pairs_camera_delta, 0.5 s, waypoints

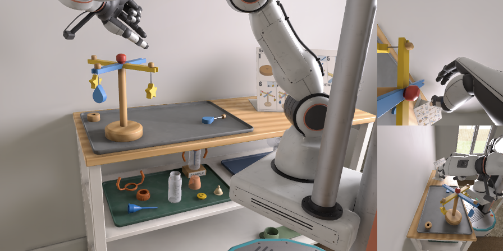R -156 -280 1012, 66 44 60, -30 -58 76, 47, tips 21 32 176, 34 101 178, 9 101 178, -14 57 93, -31 55 85. Camera 431, 4 -93 -36

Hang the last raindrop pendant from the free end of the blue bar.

position x=+93 y=+59 z=+61 rotation rx=+3.5 ry=+20.0 rz=+25.0 grip=-1 thumb thumb_x=+0 thumb_y=+0 thumb_z=+0 index index_x=+0 index_y=+0 index_z=+0 middle middle_x=+0 middle_y=+0 middle_z=+0 ring ring_x=+0 ring_y=+0 ring_z=+0 little little_x=+1 little_y=+0 little_z=+0
